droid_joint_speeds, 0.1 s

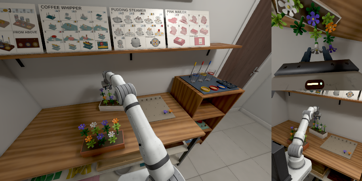R joints -17 54 48 0 48 -2, 851 246 254, 48 15 -87, -32 95 -2, 38. Torso joints 536. Base. Camera 10 131 765, 81 -18 -56, -21 -98 0

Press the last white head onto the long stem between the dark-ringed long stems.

[0.00, 0.03, -0.01, -0.03, -0.01, 0.06, 1.00, 0.000, 0.000, 0.000, 0.00]
